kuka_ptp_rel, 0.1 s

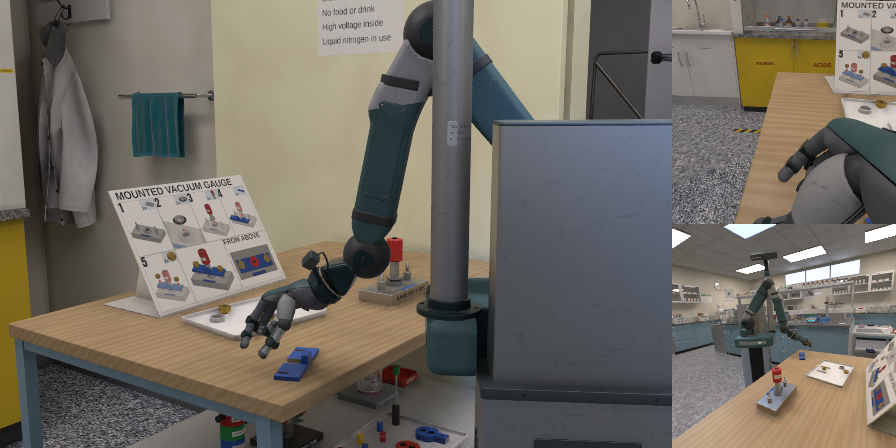R joints -84 28 141 -41 54, 72 480 62, -44 46 -77, 72 70 0, 26, tips 15 18 124, 15 75 125, 7 43 74. Torso joints 609. Base. Camera -1069 213 455, 98 11 -16, 11 -99 -1

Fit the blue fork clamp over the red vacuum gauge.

PTP_REL {A1 0.00, A2 0.03, A3 -0.07, A4 0.04, A5 0.01}
GRIP(26.0)
SET_base({forward 1.9, left 0.0, turn_left -1.99})
